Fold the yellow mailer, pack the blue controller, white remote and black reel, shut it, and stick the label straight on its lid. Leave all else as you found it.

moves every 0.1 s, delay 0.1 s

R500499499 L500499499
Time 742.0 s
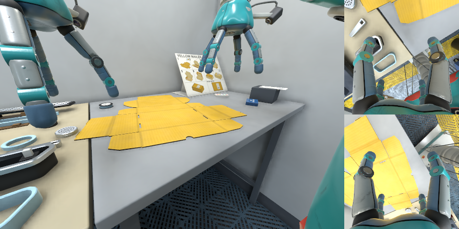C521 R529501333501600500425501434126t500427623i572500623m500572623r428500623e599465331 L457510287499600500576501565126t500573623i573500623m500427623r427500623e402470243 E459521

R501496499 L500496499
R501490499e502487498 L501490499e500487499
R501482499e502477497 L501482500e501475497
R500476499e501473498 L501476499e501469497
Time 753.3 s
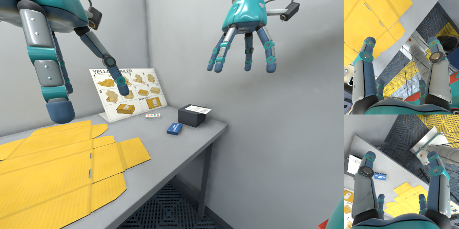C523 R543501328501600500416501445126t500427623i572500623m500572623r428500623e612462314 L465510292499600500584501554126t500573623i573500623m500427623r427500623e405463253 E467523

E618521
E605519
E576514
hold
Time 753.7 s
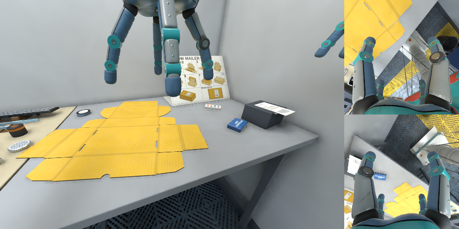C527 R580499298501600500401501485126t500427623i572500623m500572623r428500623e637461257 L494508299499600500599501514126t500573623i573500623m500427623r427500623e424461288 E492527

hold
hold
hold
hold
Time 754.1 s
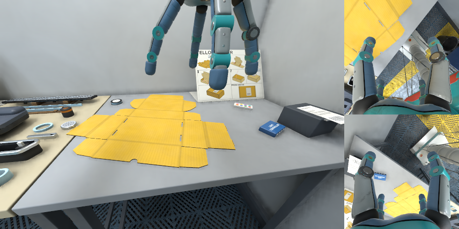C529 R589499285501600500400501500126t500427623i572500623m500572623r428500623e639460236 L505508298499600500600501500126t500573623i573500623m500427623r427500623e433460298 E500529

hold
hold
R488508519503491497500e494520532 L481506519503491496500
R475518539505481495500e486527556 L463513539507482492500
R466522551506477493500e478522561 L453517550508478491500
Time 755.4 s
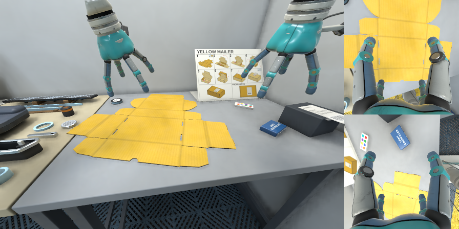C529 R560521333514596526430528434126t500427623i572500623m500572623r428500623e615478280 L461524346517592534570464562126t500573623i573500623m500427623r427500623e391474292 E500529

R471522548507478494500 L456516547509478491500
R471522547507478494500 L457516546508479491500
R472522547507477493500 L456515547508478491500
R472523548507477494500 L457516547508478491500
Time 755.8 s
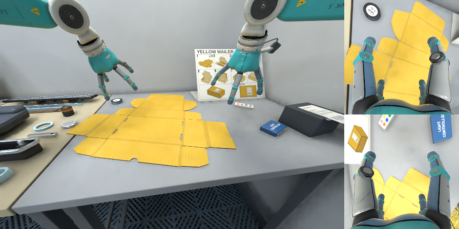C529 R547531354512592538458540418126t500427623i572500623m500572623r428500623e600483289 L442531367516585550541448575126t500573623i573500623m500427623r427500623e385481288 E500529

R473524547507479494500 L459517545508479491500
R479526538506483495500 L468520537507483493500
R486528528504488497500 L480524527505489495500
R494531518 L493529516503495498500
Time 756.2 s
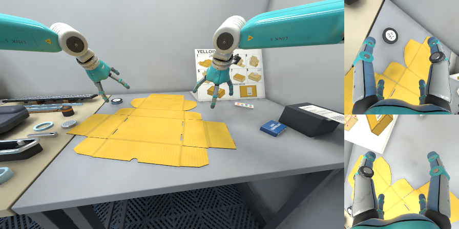C529 R537542373508587548486549414126t500427623i572500623m500572623r428500623e584487294 L426540385509578562513437577126t500573623i573500623m500427623r427500623e388488288 E500529

R499531510 L500530509501498500500
R500524504501500500500 L502524504
R501515501 L501514501
R501511499 L501510499501500500500
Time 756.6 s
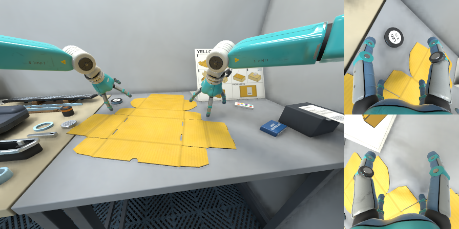C529 R536554377507587549489550414126t500427623i572500623m500572623r428500623e576494295 L425552390508577563510436576126t500573623i573500623m500427623r427500623e395495290 E500529

R501509499 L500509498
R500505499 L500505499
hold
hold
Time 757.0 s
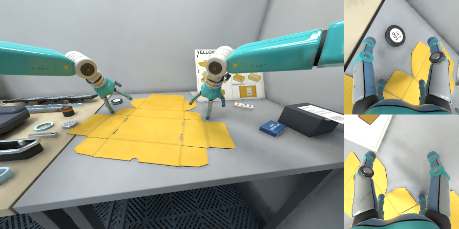C529 R536556377507587549489550414126t500427623i572500623m500571624r428500623e575495295 L425554390508577564510436576126t500573623i573500623m500428624r427500623e396497290 E500529

L500502500
Rm500502499 L501502499m500498499
R497504497 L505503494
R493504493 L509505487500500500500
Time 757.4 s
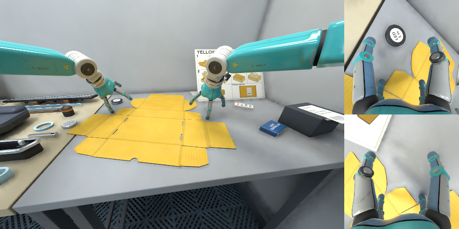C529 R536556377507587549489549414126t500427623i572500623m500571623r428500623e575495295 L425554389508577563510436576126t500573623i573500623m500429624r427500623e396497290 E500529

R491504490501499501500m500503499 L509505476498498500500e485499492
R493504488500499501500m500506498 L505505468495496500500m500492498
R497504485499498500500m500509497 L504505463494495500500m500489496
R500505482498496500500m500510497 L503506461493495500500m500488496
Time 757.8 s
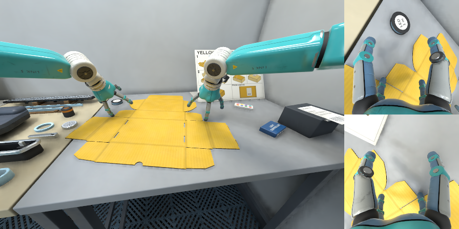C529 R533557373506587548490549413125t500427623i572500623m500566625r428500623e576496294 L428556379506580560508439579124t500573623i573500623m500435626r427500623e390497287 E500529

R503505480498495500500m500512496 L503506461493495500500m500485494
R504505479497495500500m500514495 L503506461493494500500m500483493
R504506477497495500500m500515494 L502507461492494500500m500482492
R504507476496494500500m500514494 L502507461492495500500m500482492
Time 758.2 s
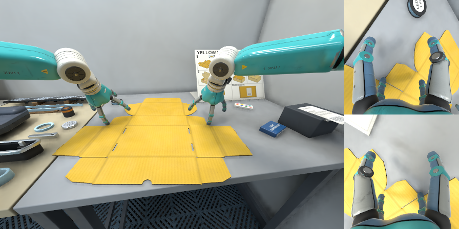C529 R533558366502589545496545411126t500427623i572500623m500569625r428500623e583496293 L430557363501585553501447585126t500573623i573500623m500434625r427500623e383497283 E500529

R504507475496494500500m500513494 L502508461493495500500m500483492
R504507475496494500500m500513493 L502508460493494500500m500484492
R503507475497494500500 L503508460493494500500
R503507475497493499500m500510494 L503508460493495500500m500487493e491501492
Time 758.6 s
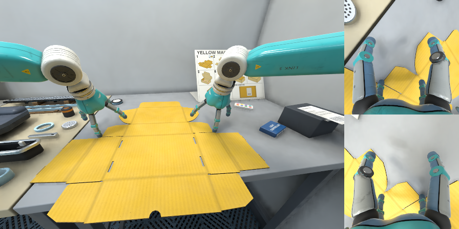C529 R534559356498592539504539408126t500427623i572500623m500574623r428500623e590496291 L431559347497590543494457590126t500573623i573500623m500426622r427500623e378497279 E500529

R503506474496493499500 L502508460493495500500
R503506476497494499500m500507497 L502507463494495500500m500492496
R502504485m500504498 L501505476497497500500m500496498
R501503493500499500500m500501500 Lm500499500
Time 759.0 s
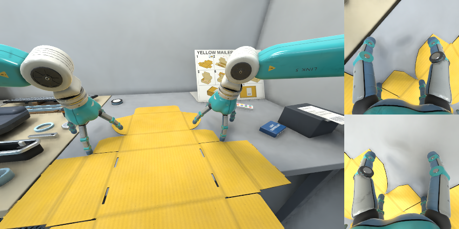C529 R535560347495594534513534407126t500427623i572500623m500580620r428500623e595496288 L432561332495594534488466593126t500573623i573500623m500418618r427500623e375497276 E500529

R501503497m500499500 L500502497m500502502
Rm500498501 Lm500503502
Rm500497501 L500502498501500500500m500505503
R501503496m500496502 Lm500506503
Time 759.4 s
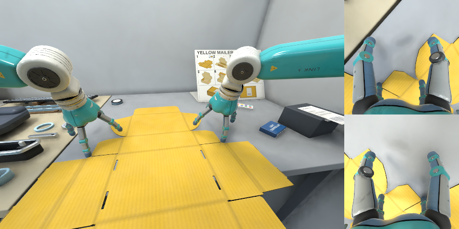C529 R535560346495594533513534407126t500427623i572500623m500579620r428500623e596496288 L432561331495594533487467594126t500573623i573500623m500419620r427500623e374497276 E500529

R501503495m500495502 Lm500508504
R501503495m500495502 Lm500509504
R501503497m500496502 Lm500510505
Rm500497502 Lm500512505
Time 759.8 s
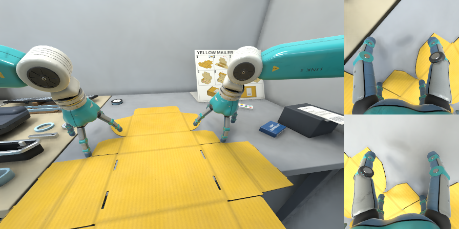C529 R535560345495594533513533407126t500427623i572500623m500574622r428500623e596496288 L432561331496595532487467594126t500573623i573500623m500420620r427500623e374497276 E500529

Rm500497502 Lm500513505
R501501499t500504500i496500500m500493501r504500500 L499500500m500514505
R500490498501502500500t500512500i488500500m500487501r512500500 L499491501m500514505
R500478498500503500500t500512500m500487501 L499481501m500513505
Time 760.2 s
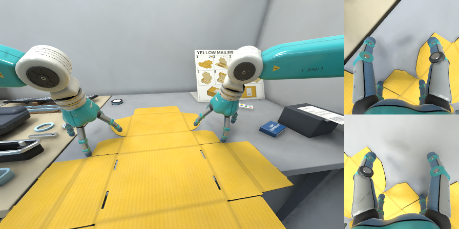C529 R535560344496594533513533407126t500430623i570500624m500571623r430500624e597496288 L432560331496595532487468594126t500573623i573500623m500427623r427500623e374497276 E500529

R498479496500504501500t500510499i490500499m500489499r510500499 L500474501m500502501
R497489492499506501500t500506499i490500499m500490499r510500499 L500475501m500495498
R493497483495514502500t500505500i489500500m500490500r511500500 L500478503500501500500m500493498
R488499475491523503500t500505500i488500500m500488500r512500500e490503504 L499481506499502500500m500495498
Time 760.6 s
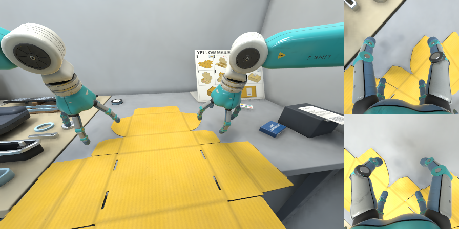C529 R534554342497595531505532405099t500443623i555500623m500555623r445500623e597494288 L432551332495594534487466593126t500573623i573500623m500431625r427500623e373493276 E500529

R485499470489527503500t500506500i487500500m500488500r513500500 L499483510498503500500
R486498470489528503500t500507500i489500500m500488500r511500500 L500483514497504500500
R486499469489528503500t500508500i495500500m500495500r505500500 L500483517497504500500
R487499469489528503500t500509500i496500500m500496500r504500500 L499482518497505500500
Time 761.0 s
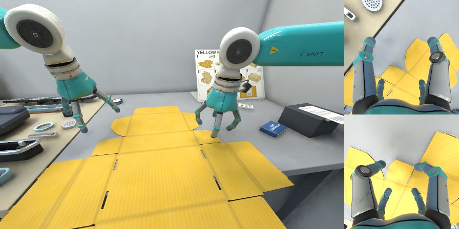C529 R528554329502599516465516408078t500451623i542500623m500542623r458500623e593496289 L431544337497595530492469595126t500573623i573500623m500428623r427500623e374489278 E500529

R486499469489528504500t500509500 L499481518497505499500
R487499472489526504500t500501500i493500499m500493499r507500499 L499482517497505499500
R492499483493516502500t500508499i483500497m500483497r517500497 L500489511498503500500
R497499493t500503500i497500500m500496500r503500500
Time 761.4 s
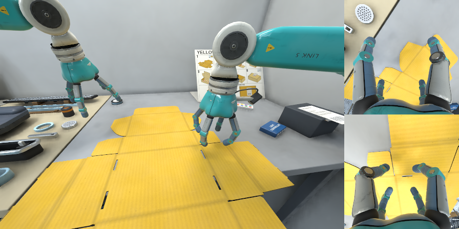C529 R522554317500600501432500427065t500458623i537500623m500537623r463500623e589501289 L431537345500597526498474597126t500573623i573500623m500428623r427500623e377485282 E500529

R500499498500501500500i505500501m500505501r495500501
hold
hold
hold
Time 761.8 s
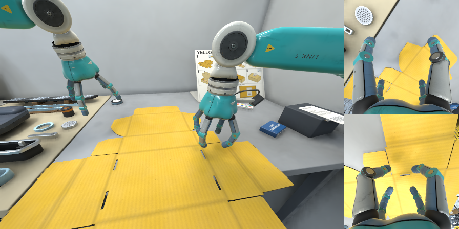C529 R522554316500600500431500428062t500462623i537500623m500537623r463500623e589502289 L431537345500597526499474597126t500573623i573500623m500428623r427500623e378484283 E500529

R500498500
R500497500 L499498498
R500497499
hold
